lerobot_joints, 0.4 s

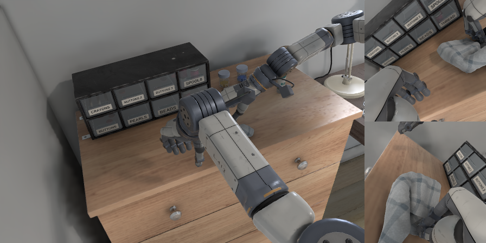R joints 49 65 -62 119 39 -47 43, 477 -172 16, 22 8 -97, 91 33 23, 0, tips 11 44 124, 19 47 124, 4 50 127, -12 47 121, -28 49 109. L joints 77 29 -68 83 76 -67 3, 533 26 89, -1 -1 -100, -67 75 0, 40, tips 15 -19 124, 21 -74 125, 4 -74 125, -12 -75 122, -27 -77 109. Torso joints 623. Camera 386 472 558, 26 -74 -62, -96 -24 -12
{"right_j1.pos": 48.5, "right_j2.pos": 65.3, "right_j3.pos": -62.1, "right_j4.pos": 119.1, "right_j5.pos": 38.9, "right_j6.pos": -47.0, "right_j7.pos": 43.2, "right_grip.pos": 0, "right_thumb_x.pos": 10.6, "right_thumb_y.pos": 43.9, "right_thumb_z.pos": 124.2, "right_index_x.pos": 18.6, "right_index_y.pos": 46.7, "right_index_z.pos": 124.1, "right_middle_x.pos": 3.9, "right_middle_y.pos": 49.7, "right_middle_z.pos": 126.8, "right_ring_x.pos": -12.2, "right_ring_y.pos": 47.4, "right_ring_z.pos": 121.3, "right_little_x.pos": -28.1, "right_little_y.pos": 48.9, "right_little_z.pos": 109.5, "left_j1.pos": 77.1, "left_j2.pos": 28.6, "left_j3.pos": -67.9, "left_j4.pos": 83.1, "left_j5.pos": 75.6, "left_j6.pos": -67.3, "left_j7.pos": 2.6, "left_grip.pos": 42, "left_thumb_x.pos": 14.7, "left_thumb_y.pos": -19.0, "left_thumb_z.pos": 124.3, "left_index_x.pos": 20.9, "left_index_y.pos": -74.3, "left_index_z.pos": 125.2, "left_middle_x.pos": 4.1, "left_middle_y.pos": -74.1, "left_middle_z.pos": 124.8, "left_ring_x.pos": -12.4, "left_ring_y.pos": -75.0, "left_ring_z.pos": 121.7, "left_little_x.pos": -27.2, "left_little_y.pos": -76.8, "left_little_z.pos": 108.8, "t1.pos": 622.8}

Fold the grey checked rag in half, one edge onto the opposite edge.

{"right_j1.pos": 48.2, "right_j2.pos": 65.0, "right_j3.pos": -62.3, "right_j4.pos": 118.5, "right_j5.pos": 38.5, "right_j6.pos": -46.5, "right_j7.pos": 43.0, "right_grip.pos": 0, "right_thumb_x.pos": 17.4, "right_thumb_y.pos": 70.6, "right_thumb_z.pos": 113.2, "right_index_x.pos": 19.5, "right_index_y.pos": 33.9, "right_index_z.pos": 118.7, "right_middle_x.pos": 4.8, "right_middle_y.pos": 40.3, "right_middle_z.pos": 121.4, "right_ring_x.pos": -12.2, "right_ring_y.pos": 47.2, "right_ring_z.pos": 121.3, "right_little_x.pos": -28.0, "right_little_y.pos": 48.7, "right_little_z.pos": 109.4, "left_j1.pos": 77.1, "left_j2.pos": 28.6, "left_j3.pos": -67.9, "left_j4.pos": 82.9, "left_j5.pos": 75.7, "left_j6.pos": -67.2, "left_j7.pos": 2.5, "left_grip.pos": 42, "left_thumb_x.pos": 14.7, "left_thumb_y.pos": -19.1, "left_thumb_z.pos": 123.7, "left_index_x.pos": 20.9, "left_index_y.pos": -75.0, "left_index_z.pos": 125.1, "left_middle_x.pos": 4.1, "left_middle_y.pos": -74.3, "left_middle_z.pos": 124.9, "left_ring_x.pos": -12.4, "left_ring_y.pos": -74.9, "left_ring_z.pos": 121.7, "left_little_x.pos": -27.2, "left_little_y.pos": -76.9, "left_little_z.pos": 108.8, "t1.pos": 622.7}
